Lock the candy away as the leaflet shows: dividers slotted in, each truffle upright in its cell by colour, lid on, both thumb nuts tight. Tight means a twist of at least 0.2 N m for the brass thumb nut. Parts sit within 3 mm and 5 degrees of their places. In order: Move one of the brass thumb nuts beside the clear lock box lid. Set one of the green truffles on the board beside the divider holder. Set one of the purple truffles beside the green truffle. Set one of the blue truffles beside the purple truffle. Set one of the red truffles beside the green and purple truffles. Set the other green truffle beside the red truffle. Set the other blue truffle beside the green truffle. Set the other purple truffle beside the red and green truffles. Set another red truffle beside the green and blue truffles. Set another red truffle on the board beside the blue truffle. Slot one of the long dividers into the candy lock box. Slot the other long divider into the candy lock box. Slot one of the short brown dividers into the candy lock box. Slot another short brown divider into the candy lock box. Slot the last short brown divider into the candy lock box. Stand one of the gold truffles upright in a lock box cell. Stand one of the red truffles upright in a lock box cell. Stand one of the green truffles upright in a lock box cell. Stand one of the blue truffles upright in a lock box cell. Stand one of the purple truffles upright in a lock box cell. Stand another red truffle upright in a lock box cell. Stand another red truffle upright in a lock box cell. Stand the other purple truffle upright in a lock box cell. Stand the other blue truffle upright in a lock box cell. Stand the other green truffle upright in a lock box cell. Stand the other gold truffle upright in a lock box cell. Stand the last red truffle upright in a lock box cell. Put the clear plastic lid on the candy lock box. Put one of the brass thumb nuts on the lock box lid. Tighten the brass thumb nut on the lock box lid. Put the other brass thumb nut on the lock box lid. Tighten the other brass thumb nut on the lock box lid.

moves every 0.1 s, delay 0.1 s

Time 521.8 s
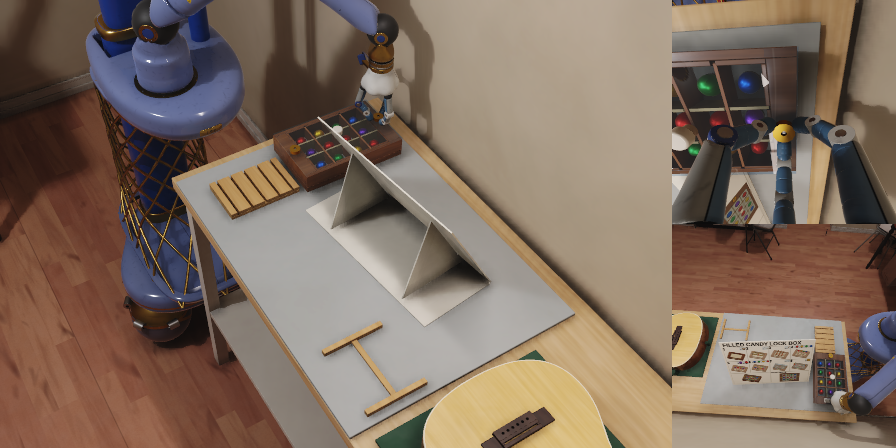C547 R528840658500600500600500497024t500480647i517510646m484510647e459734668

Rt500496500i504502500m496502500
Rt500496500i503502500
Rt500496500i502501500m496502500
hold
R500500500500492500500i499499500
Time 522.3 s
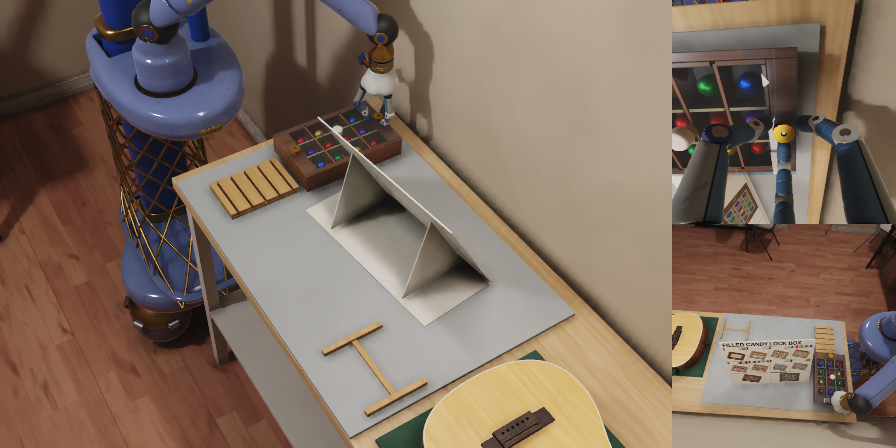C547 R528840658500600500600500497031t500476646i521512646m480512646e459734668

R500499502500473500500
R500499502500457500500
R499500501500452500500t500501500
R499500500500452500500i500501500
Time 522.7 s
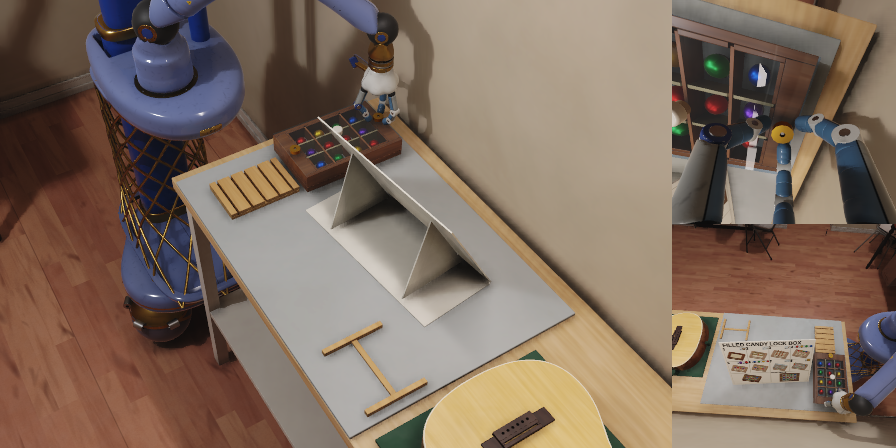C547 R528840658500600500591500542032t500475646i520511646m479512646e458734664

R500500500500451501500i501501500
R500500500500452501500
R500500500500452500500
R500500499500451500500
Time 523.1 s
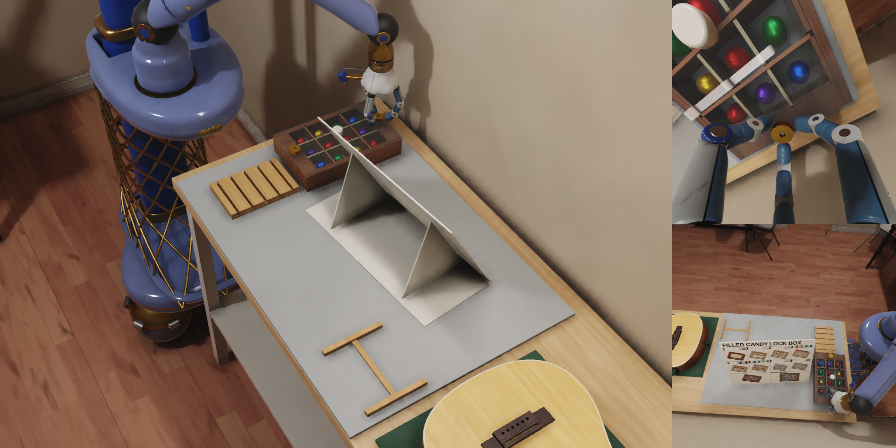C547 R528840659500600500547500588032t500476646i520512646m479512646e457735659

R500500499500452500500
R500500500500452500500
R500500500500452500500
R500500500500452500500
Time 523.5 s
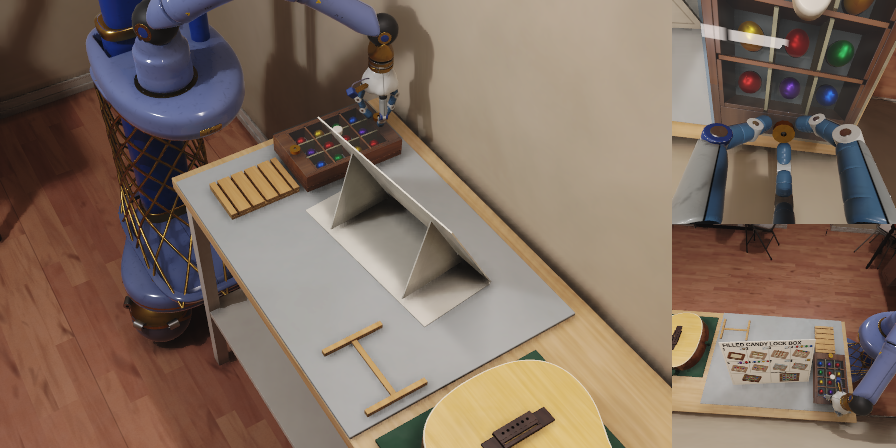C547 R528840658500600500474500597032t500476646i520512646m479512646e456737653

R500500500500451500500
R499500500500459500500
R499500499500479500500m502501500
Rm504502500
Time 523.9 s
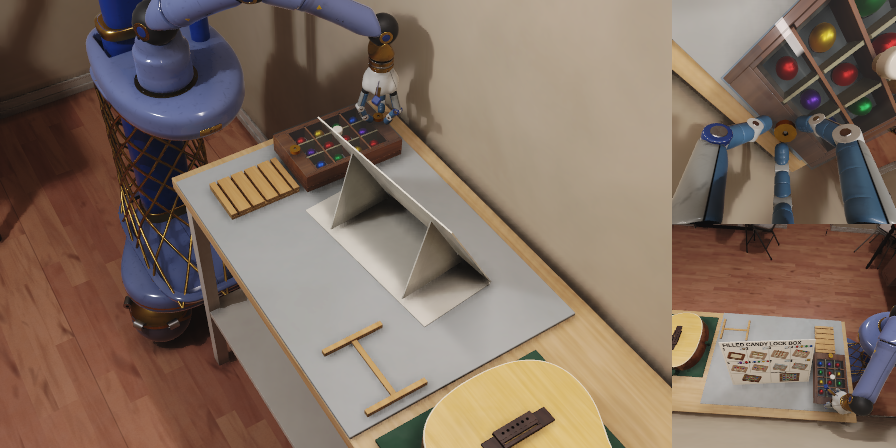C547 R528840659501600500418500557033t500476646i520512646m476509647e456739648

hold
Rm506503499
Rt500504500i497498500m508502499
R497501500t500505500i496498500m508501499
hold
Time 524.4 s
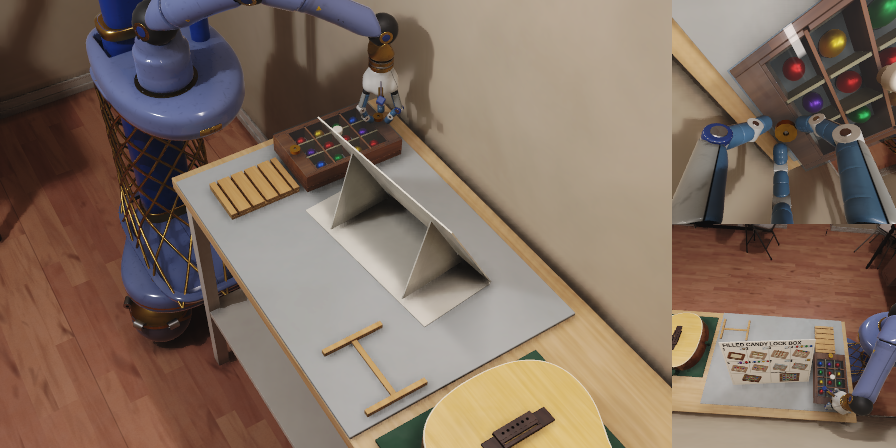C547 R528840659501600501415500552032t500478646i520511646m476508647e455739648

R497501499499500501500t500505500i501501500m508501500
R498501499499503501500t500505500m509502499
R498501499500510501500t500499500m509502499
R498501499500515501500t500503499i497498499m509502498
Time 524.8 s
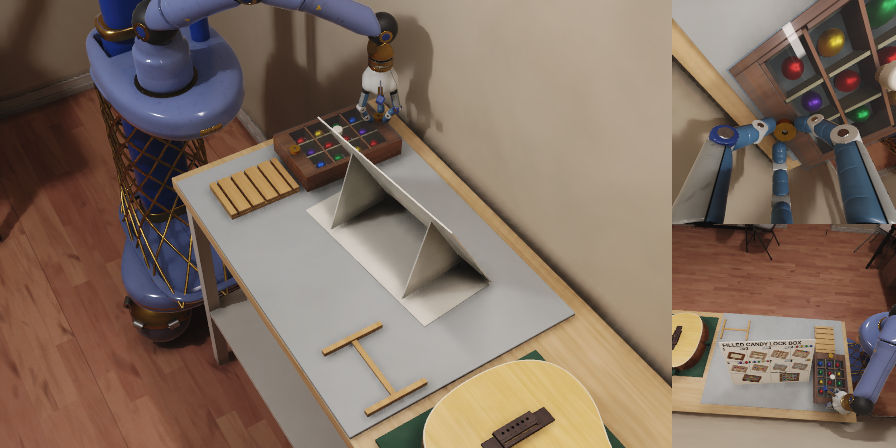C547 R528840659501600500417500555028t500482647i520512647m476508648e456739648

R497501499500517500500t500511495i485492494m519495492
R498500499500517500500t500520490i476486486m528488484
R498500499500517501500t500523487i474485483m532485480
R498500500500518501500m530489481
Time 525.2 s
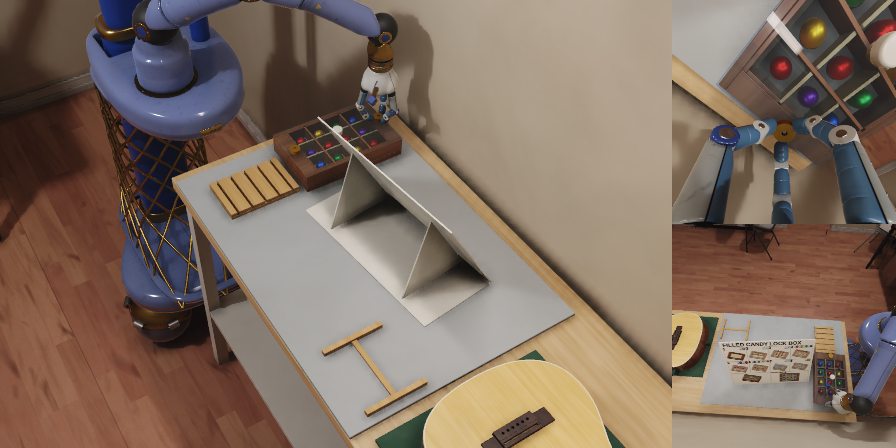C547 R528840658500600500432500574019t500483646i515510645m483504645e456738650

R498499500500518500500t500522488i476483483m524492486
R497499500500518500500
R498499500500518500500i477482483
R498499500500517500500
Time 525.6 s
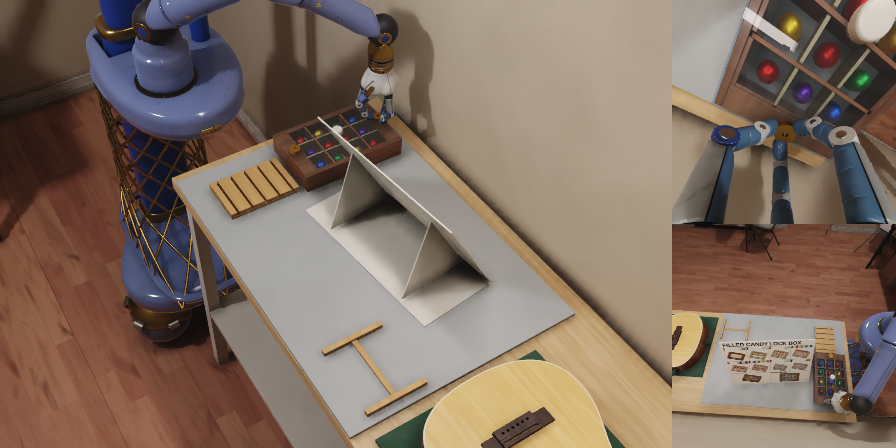C547 R528840658500600500450500587018t500484646i515511645m485503644e456738651

R498499501500517500500
R498499501500518500500
R498499501500518500500
R498499501500518500500t500521488i477481483
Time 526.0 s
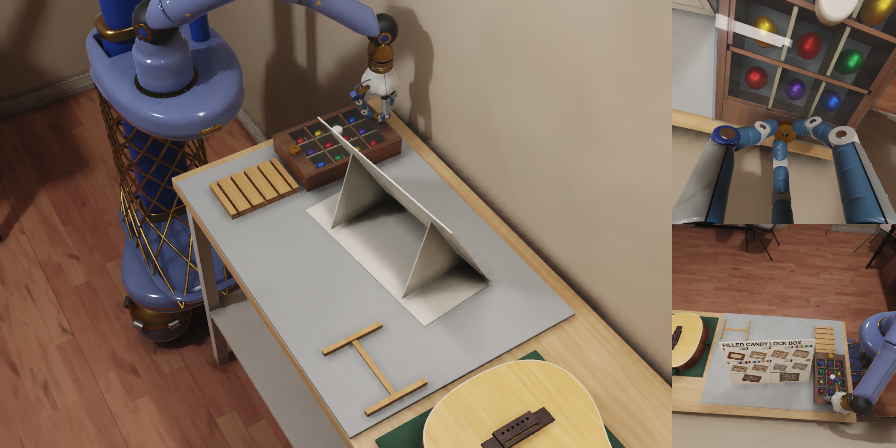C547 R528840658501600500477500597018t500484646i515511645m485503644e456737654

R498499501500518500500
R498499501500517500500
R498499501500517501500
R498499501500518501500i478480483
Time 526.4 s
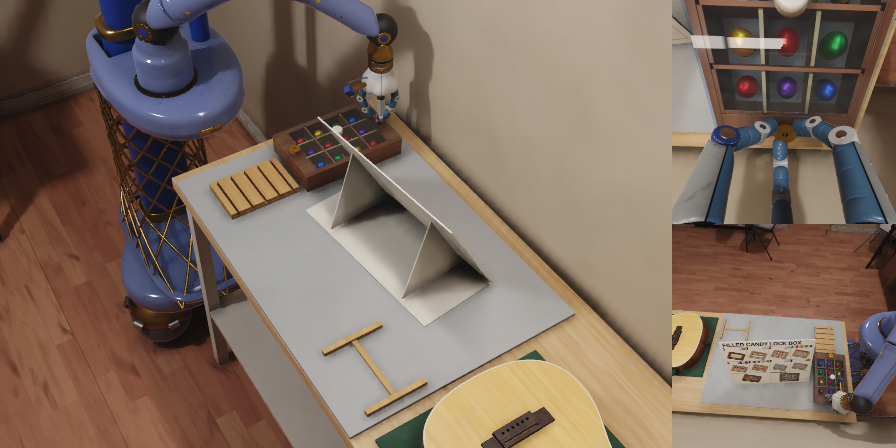C547 R528840658500600500502500600018t500484646i515510645m485503644e457736656

R498499501500518500500
R498499501500518499500
R498499501500518500500
R499499501501518500500
